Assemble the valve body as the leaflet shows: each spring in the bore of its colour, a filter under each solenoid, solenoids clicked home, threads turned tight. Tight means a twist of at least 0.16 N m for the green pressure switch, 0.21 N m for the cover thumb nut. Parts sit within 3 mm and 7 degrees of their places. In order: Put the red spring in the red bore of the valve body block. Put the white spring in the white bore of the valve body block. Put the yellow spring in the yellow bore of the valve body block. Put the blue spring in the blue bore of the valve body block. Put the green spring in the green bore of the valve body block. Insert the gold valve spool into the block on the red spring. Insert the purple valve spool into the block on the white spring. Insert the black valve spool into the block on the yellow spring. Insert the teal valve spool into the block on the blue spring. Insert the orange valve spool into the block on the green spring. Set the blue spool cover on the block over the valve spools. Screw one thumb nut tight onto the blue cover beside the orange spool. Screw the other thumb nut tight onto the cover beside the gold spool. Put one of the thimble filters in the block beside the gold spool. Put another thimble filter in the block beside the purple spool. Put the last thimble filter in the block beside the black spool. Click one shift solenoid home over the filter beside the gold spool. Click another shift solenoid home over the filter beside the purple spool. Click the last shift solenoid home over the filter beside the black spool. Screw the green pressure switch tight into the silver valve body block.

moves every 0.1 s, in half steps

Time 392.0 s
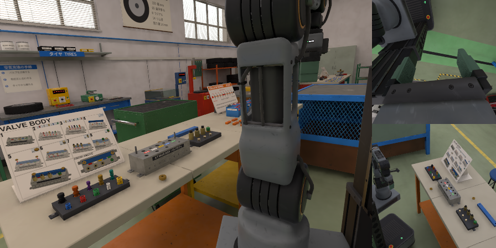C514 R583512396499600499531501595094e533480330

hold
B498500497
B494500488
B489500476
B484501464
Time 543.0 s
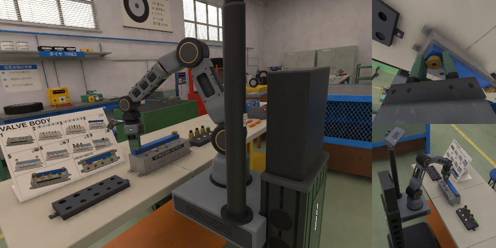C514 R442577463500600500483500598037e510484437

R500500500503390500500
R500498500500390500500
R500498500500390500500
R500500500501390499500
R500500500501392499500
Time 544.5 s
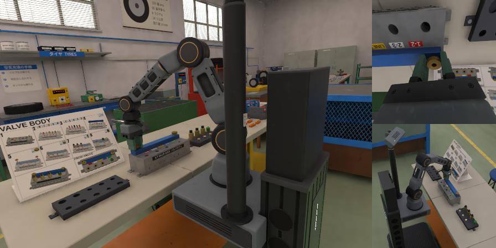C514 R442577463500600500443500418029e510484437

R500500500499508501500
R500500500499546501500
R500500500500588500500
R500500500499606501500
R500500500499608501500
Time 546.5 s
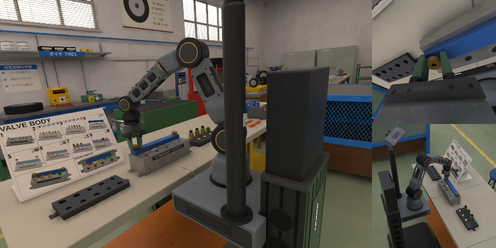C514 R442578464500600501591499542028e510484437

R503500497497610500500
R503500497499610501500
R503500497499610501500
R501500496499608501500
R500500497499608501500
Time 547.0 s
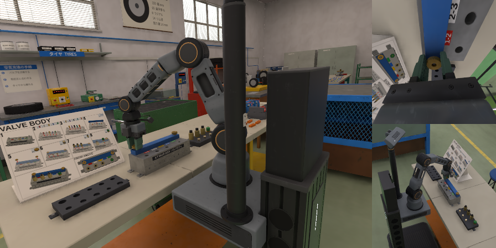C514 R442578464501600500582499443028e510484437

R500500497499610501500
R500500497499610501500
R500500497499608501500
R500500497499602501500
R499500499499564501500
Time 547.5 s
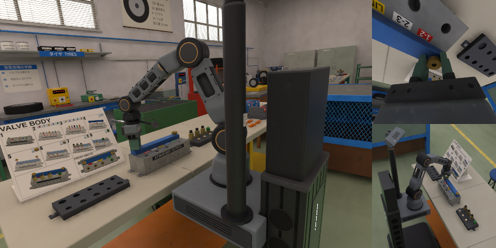C514 R442578464500600500495500400028e510484437

hold
hold
hold
R499500499500500500510
R499500499500500500508
hold
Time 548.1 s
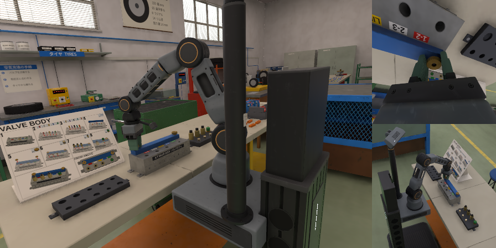C514 R442578464500600500485500401034e510484437

hold
hold
hold
R500500500500476500500
R501500501500432500500
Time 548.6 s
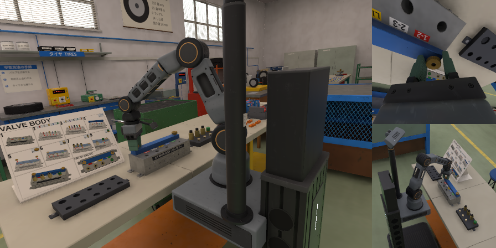C514 R442578463500600500500500400036e510484437

R501500501500400500500
R500500500500392500500
R500500500500390500500
R500500500500392500500
R500500500501392501500
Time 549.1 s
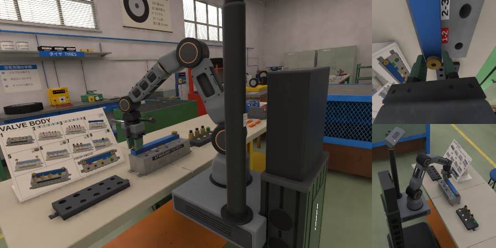C514 R442578464500600499585500448036e510484437

R500500500501390501500
R500500500501390499500
R500500500501392499500
R500500500501392499500
R500498500500390500500
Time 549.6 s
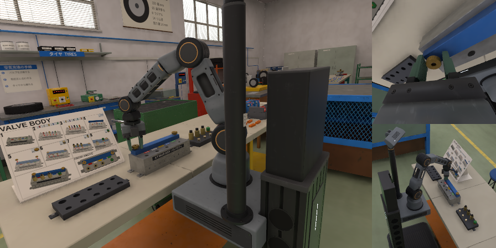C514 R442578463500600500588500548036e510484437

R500500500500390500500
R500500500501392499500
R500500500501390499500
R500500500500390500500
R501500501500392500500
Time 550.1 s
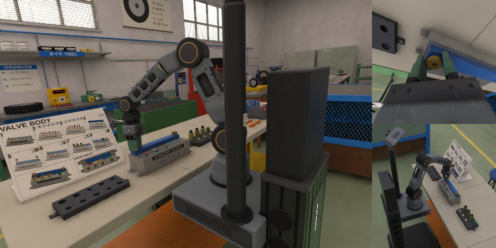C514 R442578463500600500503500600036e510484437

R500500500500392500500
R500500500503392500500
R500500500503390500500
R500500500500390500500
R500500500500390500500
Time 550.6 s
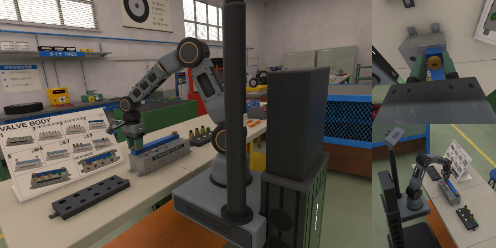C514 R442578463500600500415500553036e510484437

R500500500501392499500
R500498500501392499500
R500500500500390500500
R500500500500390500500
R500500500501392501500
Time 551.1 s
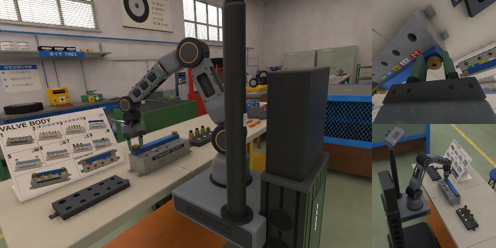C514 R442578463500600500411500454036e510484437

R500500500501392501500
R500500500501416499463
R500500500501460499500
R500500500500490500500
hold
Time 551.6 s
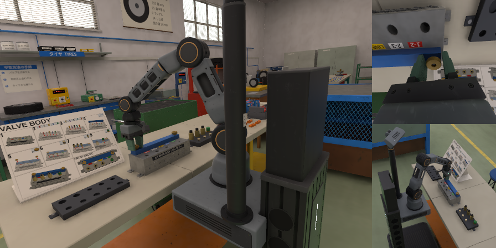C514 R442578463500600500443500418031e510484437

hold
hold
hold
hold
R500500500500526500500
R500500500499570501500
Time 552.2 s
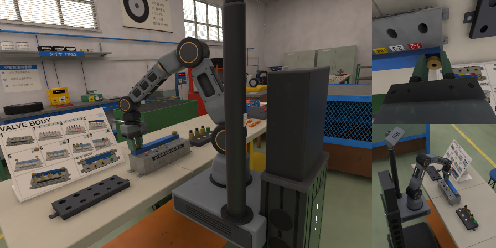C514 R442578463500600500431500427028e510484437

R500500500499598501500
R500500500499606501500
R500500500499608501500
R501500501499610501500
R501500501499610501500
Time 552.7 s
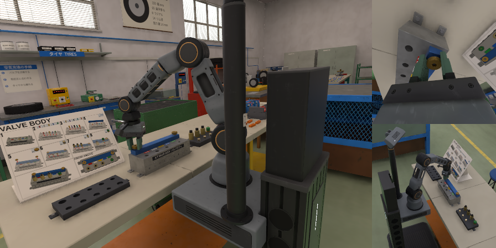C514 R442578463500600501402500521028e510484437

R501500501499610501500
R501500501499610501500
R503500500499610501500
R503500500499610501500
R503500500499610501500
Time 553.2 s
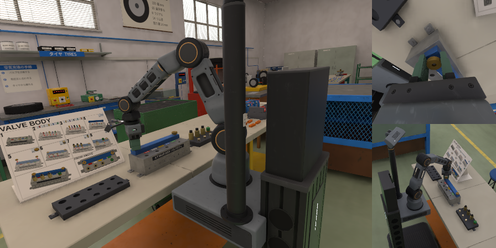C514 R442578464500600500469500595028e510484437

R503500500500608500500
R504500498499608499500
R504500498497610500500
R504500498499610501500
R504500498499610501500
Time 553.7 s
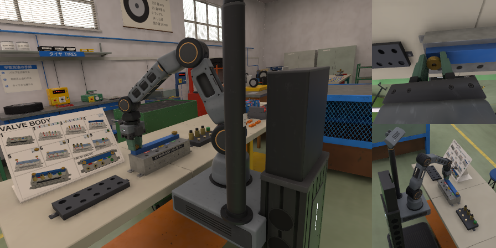C514 R442578464500600501566499575028e510484437

R504500498497610500500
R503500497497608500500
R503500497497608500500
R503500497499610501500
R503500497499610501500
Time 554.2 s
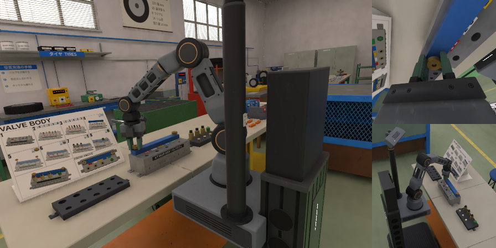C514 R442578464501600500598499481028e510485437

R501500496499610501500
R501500496499610501500
R500500497499608501500
R500500497499610501500
R500500497499610501500
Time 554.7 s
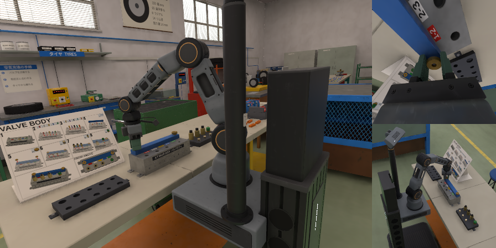C514 R442578464501600500533500406028e510485437

R500500497499610501500
R499500499499584501500
R499500499499540501500
hold
hold
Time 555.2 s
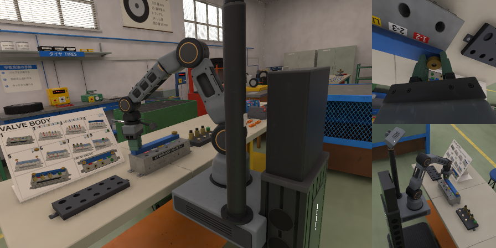C514 R442578464500600500484500401028e510484437

R499500499499500501510
R499500499499500501508
hold
hold
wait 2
R501500501500492500500
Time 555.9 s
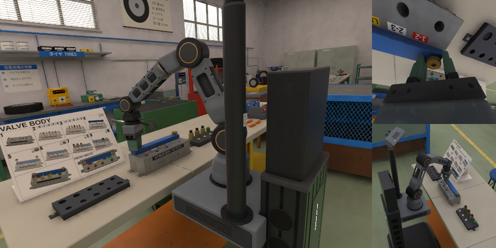C514 R442578463500600499484499401036e510484437

R500500500500454500500
R500500500503412500500
R500500500503394500500
R500500500500390500500
R500500500500390500500
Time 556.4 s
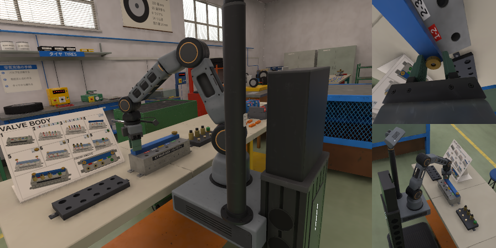C514 R442578463500600500557500418036e510484437

R500500500501392499500
R500500500501392499500
R500500500500390500500
R501500501500390500500
R501500501501390499500
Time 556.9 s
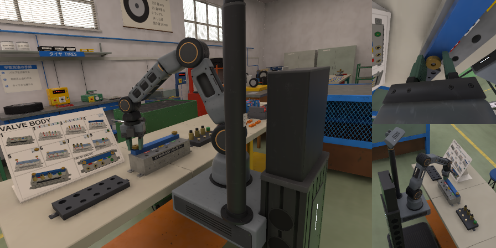C514 R442578463500600500600500508036e510484437

R500500500501390499500
R499500499500392500500
R500500500500392500500
R500500500501392499500
R500498500501390499500
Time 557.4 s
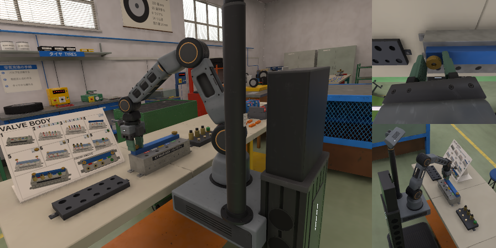C514 R442578463500600500544500590036e510485437

R500498500500390500500
R501500501500390500500
R500502500501390501500
R500500500503390500500
R500498500501390499500
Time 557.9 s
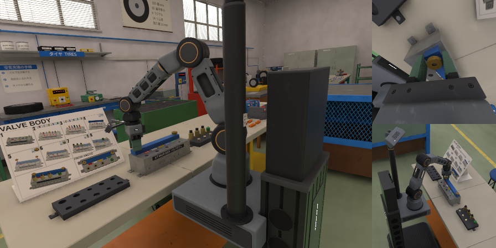C514 R442578463500600501444499583036e510484437

R500500500501392499500
R500502500500392500500
R500500500500390500500
R500500500500390500500
R500500500501392499500
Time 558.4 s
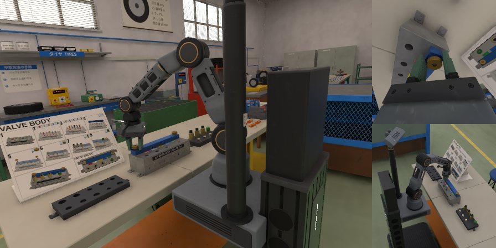C514 R442578463500600500400500493036e510484437

R500500500503392500500
R500500500501390501500
R500498500500398500463
R500500500500438500500
R500500500500478500500
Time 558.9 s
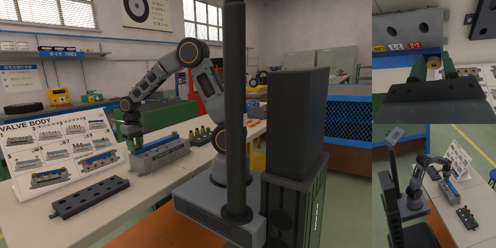C514 R442578463499600500442500418036e510484437

hold
hold
hold
R500500500500508500500
R500500500500550500500
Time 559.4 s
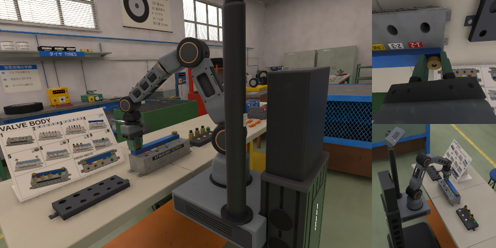C514 R442578463500600500442500419029e510484437

R500500500500594500500
R500500500499612501500
R500500500499616501500
R500500500499616501500
R501500501499616501500
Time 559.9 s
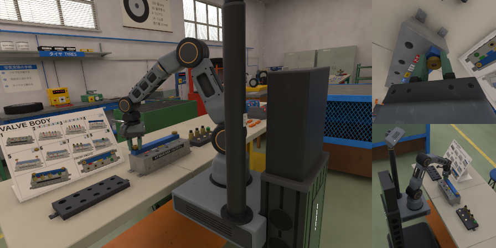C514 R442578463500600501400500506029e510484437

R501500501499616501500
R501500501499616501500
R501500501499616501500
R503500500499616501500
R503500500500616500500
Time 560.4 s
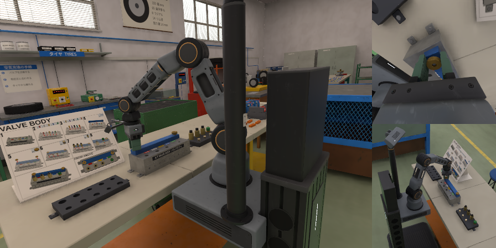C514 R442578464500600500460500592029e510484437

R503500500500616500500
R504500498499616501500
R504500498497616500500
R504500498497618500500
R504500498497618500500
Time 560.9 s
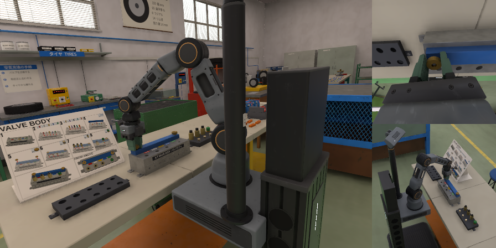C514 R442578464500600501564499577029e510485437

R503500497497616500500
R503500497497614500500
R503500497499616501500
R503500497499618501500
R503500497499616501500
